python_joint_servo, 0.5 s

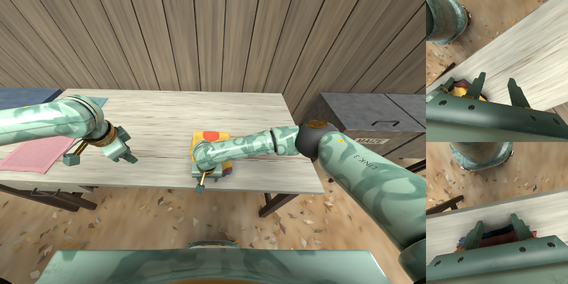R joints 76 6 -108 90 90 -84 116, 385 23 801, 5 1 -100, 1 100 1, 60. L joints 98 68 -103 129 100 -90 41, 402 285 972, 19 -1 -98, 73 66 14, 49. Torso joints 350. Base. Head 0 52. Camera 137 0 1379, 61 0 -79, 0 -100 0
right.servo_j([1.327, 0.108, -1.884, 1.568, 1.570, -1.461, 2.029])
right.gripper.move(0.060)
left.servo_j([1.707, 1.196, -1.796, 2.256, 1.742, -1.565, 0.721])
left.gripper.move(0.049)
torso.move(0.350)
base.move(0.000, 0.000, 0.000)
head.move(-0.001, 0.909)

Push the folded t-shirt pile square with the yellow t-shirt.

right.servo_j([1.332, 0.108, -1.887, 1.589, 1.569, -1.468, 2.050])
